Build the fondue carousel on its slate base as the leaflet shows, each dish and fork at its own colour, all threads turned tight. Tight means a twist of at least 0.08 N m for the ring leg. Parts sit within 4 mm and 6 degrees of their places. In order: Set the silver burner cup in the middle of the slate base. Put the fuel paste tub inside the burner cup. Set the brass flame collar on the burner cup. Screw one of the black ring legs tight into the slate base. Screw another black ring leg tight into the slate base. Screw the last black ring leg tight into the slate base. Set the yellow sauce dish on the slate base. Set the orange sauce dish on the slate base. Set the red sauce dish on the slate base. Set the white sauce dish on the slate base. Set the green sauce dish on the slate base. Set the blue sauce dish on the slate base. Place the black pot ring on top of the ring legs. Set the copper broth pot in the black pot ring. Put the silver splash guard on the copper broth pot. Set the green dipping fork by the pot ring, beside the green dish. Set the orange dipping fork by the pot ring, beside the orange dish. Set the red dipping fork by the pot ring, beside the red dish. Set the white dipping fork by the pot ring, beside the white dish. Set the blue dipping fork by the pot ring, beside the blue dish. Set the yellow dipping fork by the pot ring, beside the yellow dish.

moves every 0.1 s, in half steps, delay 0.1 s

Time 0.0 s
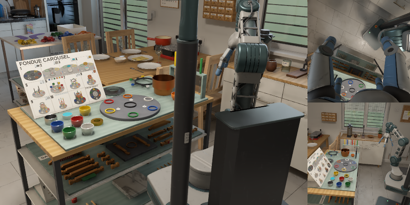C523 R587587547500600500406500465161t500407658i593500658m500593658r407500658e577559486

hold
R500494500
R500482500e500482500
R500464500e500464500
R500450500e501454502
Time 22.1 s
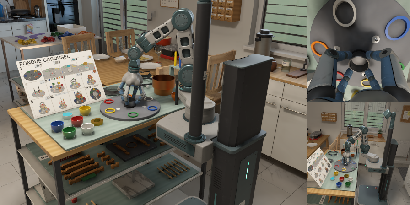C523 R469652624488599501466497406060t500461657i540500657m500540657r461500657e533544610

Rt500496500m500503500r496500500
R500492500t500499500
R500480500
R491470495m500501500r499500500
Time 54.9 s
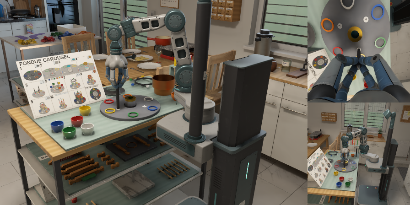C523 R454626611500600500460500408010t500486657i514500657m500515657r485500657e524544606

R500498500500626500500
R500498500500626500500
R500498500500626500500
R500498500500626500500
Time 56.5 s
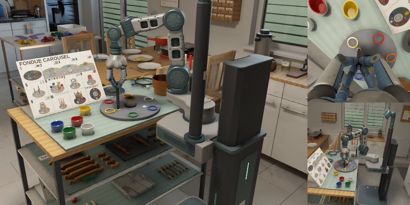C523 R454626611500600500576500565010t500486657i514500657m500515657r485500657e523543601

R502496499500598500500t500498500i502500500m500502500r498500500e502500495
R502498499500552500500t500496500i504500500m500504500r496500500
Rt500496499i504500499m500504499r496500499
hold
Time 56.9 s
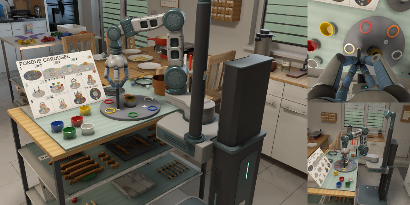C523 R454625611500600500600500504015t500483657i517500658m500517658r483500658e523543599

R499500498t500498500i503500500
R500500500500490500500m500502500r498500500
R500500500500450500500t500499501i502500500
R500500500500408500500
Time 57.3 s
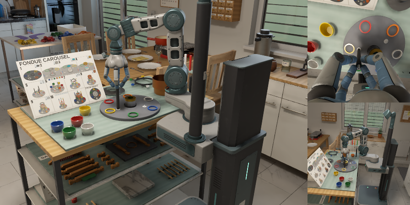C523 R454625611500600500600500505022t500480657i520500657m500520657r479500657e523543599

R500500500500384500500t500499500i501500500
R501500502500378500500t500499500
R501500502500378500500
R501500502500378500500
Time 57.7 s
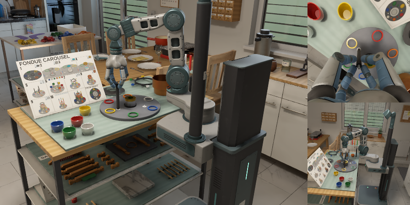C523 R454625611500600500570500572024t500479657i521500657m500521657r479500657e523543601

R500500500500378500500
R500500500500378500500
R500500500500378500500
R500500500500378500500
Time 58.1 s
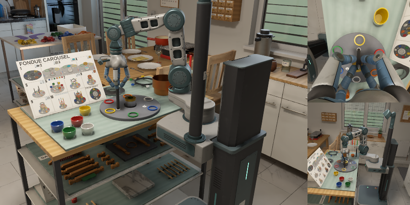C523 R454625611500600500490500600024t500479657i521500657m500521657r478500657e523543603

R500500500500378500500
R500498500500378500500
R500500500500378500500
R500500500500378500500
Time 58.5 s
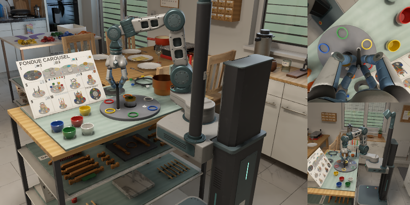C523 R454625611500600500417500556024t500479657i521500657m500521657r478500657e524544604

R500500500500378500500
R500500500500378500500
R500500500500378500500
R500500500500378500500
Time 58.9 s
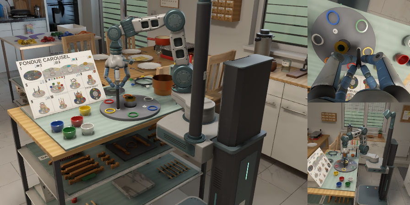C523 R454625611500600500404500473024t500479657i521500657m500521657r478500657e524544605

R500500500502378499500
R500500500502378499500t500504500i496500500m500496500r504500500
R502500499500378500500
R502500499500386500500t500504500i495500500m500496500
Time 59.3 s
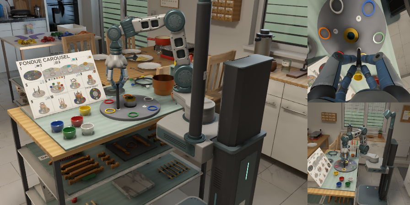C523 R454625611500600500459500409023t500479657i521500657m500521657r479500657e524544606

R500498500500428500500t500504500i495500500m500496500r504500500
R500498500500472500500t500504500i495500500m500496500r504500500
R500500500t500504500i495500500m500496500r504500500
Rt500503499i495500498m500496498r504500498
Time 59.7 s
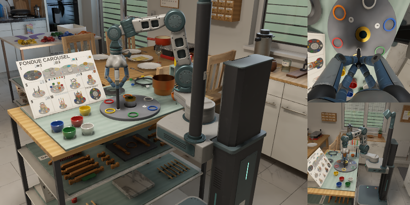C523 R454625611500600500512500401014t500484658i516500658m500517658r483500657e524544606

Rt500510494i484500491m500484491r515500491
R500502500500526500500t500516490i474500483m500474484r525500484
R500500500500572500500t500518488i472500480m500472481r528500481
R500498500500608500500t500517489i473500481r527500482e499502503
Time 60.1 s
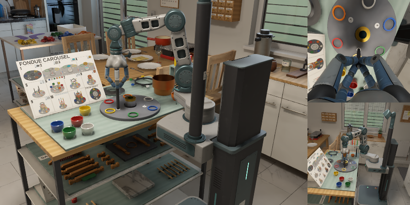C523 R454625611500600500506500400010t500486657i514500657m500515657r485500657e524544606

R500498500500620500500t500517490m500473482
R500498500500622500500
R498498501500622500500
R500498500500622500500
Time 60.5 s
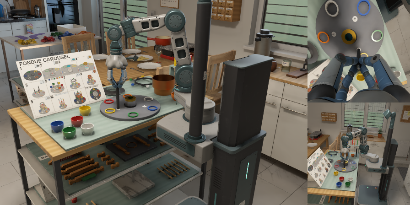C523 R454626611500600500432500427010t500486656i514500657m500514657r485500656e524544606

R500498500500622500500
R500498500500622500500
R501498502500622500500
R501498502500622500500
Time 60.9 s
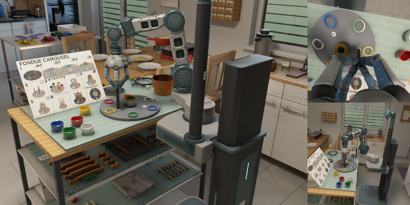C523 R454626611500600500400500505010t500486656i514500657m500514657r485500656e524544605

R501498502500624500500
R501498502500624500500
R501498502500622500500e500500500
R501498502500622500500
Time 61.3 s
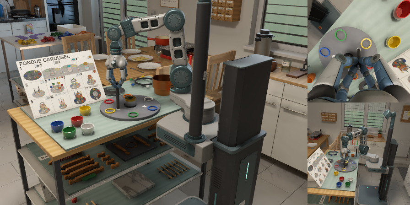C523 R454626611500600500440500580010t500486656i514500657m500514657r485500656e524543603

R501498502500622500500
R500498500500622500500
R502498499500622500500
R502498499500622500500
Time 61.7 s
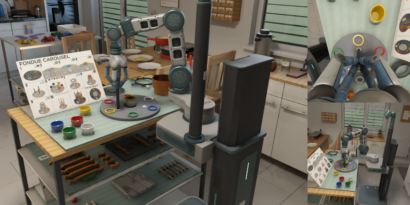C523 R454626611500600500522500597010t500486656i514500657m500514657r485500656e523543603

R500498500500622500500
R500496500500622500500t500509495i485500492m500486492r514500492
R500496500500622500500t500499500i501500500m500499500r501500500e501498493
R502498499501596502500t500498500i502500500m500502500r498500500
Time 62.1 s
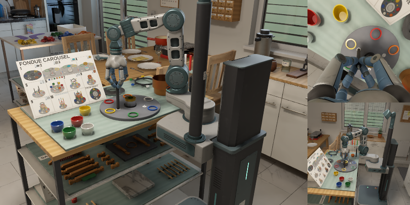C523 R454626611500600500589500545010t500486656i514500657m500515657r485500656e523543600

R502498499501550502500t500496500i504500500m500504500r496500500
R499498498500514500500
hold
Ri502500500
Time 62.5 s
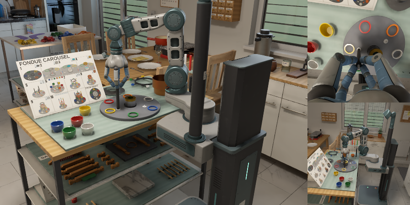C523 R454625611499600500600501503017t500482656i518500657m500518657r482500657e523543599

R500500500500490500500t500499500i503500500m500502500r499500500
R500500500500450500500t500498500r498500500
R500500500500404500500t500498501r498500501
R503500501500380500500m500501501
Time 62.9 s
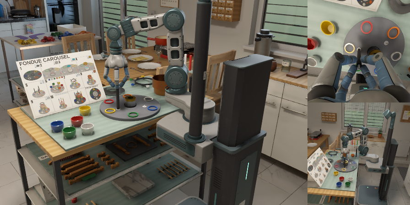C523 R454625611500600500599500517021t500480656i520500657m500520657r480500657e523543600

R503500501500376500500t500499501
R501500502500376500500
R498500501500374500500
R500500500500374500500
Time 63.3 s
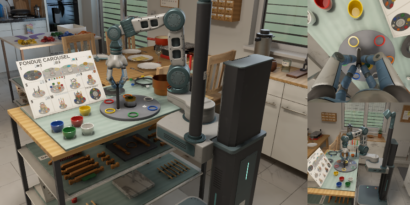C523 R454625611500600500551500586023t500479657i521500657m500521658r478500658e523543602

R500500500500374500500
R500500500500376500500
R500500500500374500500
R500500500500374500500
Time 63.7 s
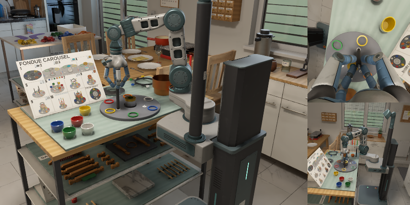C523 R454625611500600500464500593024t500479657i521500657m500521658r478500658e523543603

R500500500500374500500
R500500500500376500500
R500500500500376500500
R501500502500374500500
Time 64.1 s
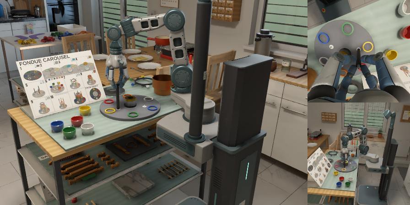C523 R454625611500600500405500530024t500479657i521500657m500521658r478500658e524544604

R500500500500374500500
R500500500502374499500
R502500499502374499500t500505500i496500500m500494500r505500500
R500500500500376500500
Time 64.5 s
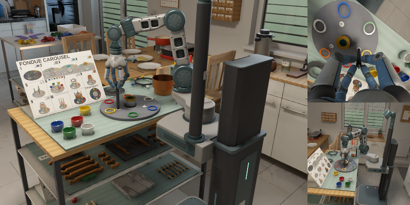C523 R454625611500600500417500444024t500479657i521500657m500521658r478500658e524544605

R500498500500384500500t500505500m500494500r505500500
R500498500500424500500t500505500i496500501m500494500r506500500
R502500499500470500500t500505500i496500500m500499499r505500500
Rt500500499i495500500r501500500
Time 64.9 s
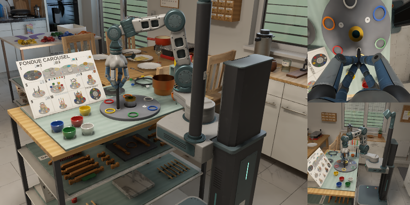C523 R454625611500600500479500402014t500484658i517500657m500516659r484500658e524544606

Rt500505497i494500496m500490495r507500496
Rt500512493i483500490m500478489r519500489
R500500500500526500500t500518490i476500484m500471483r527500483
R500500500500574500500t500515492i480500488m500477487r522500487
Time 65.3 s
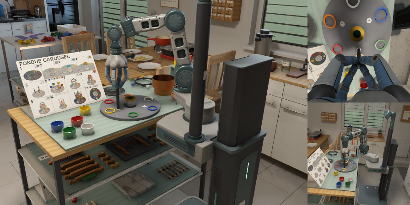C523 R454625611500600500481500402011t500485657i515500657m500515658r485500658e524544606

R500500500500610500500t500515492i479500488m500476486r523500486e499502503
R500498500500624500500t500517491i477500486m500473484r525500484
R501498502500626500500t500518489i474500483m500471481r528500481
R500498500500626500500t500519489i473500482m500469480r529500480
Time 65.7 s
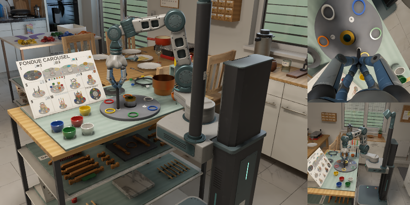C523 R454625611500600500424500435010t500486657i515500657m500514658r486500657e524544606

R500498500500626500500
R500498500500626500500
R500498500500626500500
R500498500500626500500
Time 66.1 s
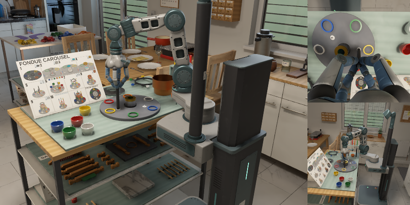C523 R454626611500600500402500519009t500486657i514500657m500514658r486500657e524544605

R500498500498626501500
R500498500498626501500
R500498500500624500500e499500498
R500498500500624500500
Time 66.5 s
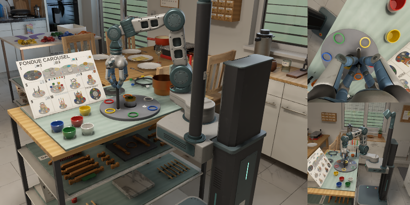C523 R454626611500600500454500589009t500486657i514500657m500514658r486500657e524543603

R500498500500626500500
R500498500500626500500
R500498500500626500500
R500498500500626500500
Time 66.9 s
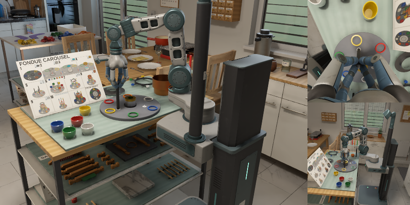C523 R454626611500600500540500592009t500486657i514500657m500514658r486500657e523543602

R500498500500626500500
R500498500500626500500e501498493
R500498500501598502500
R500498500501552502500
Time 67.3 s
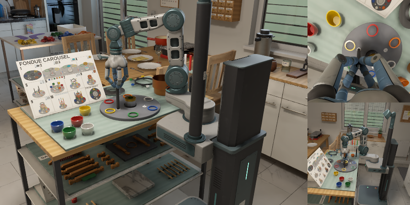C523 R454626611500600500597500526009t500486657i514500657m500514658r486500657e523543600

hold
hold
hold
hold
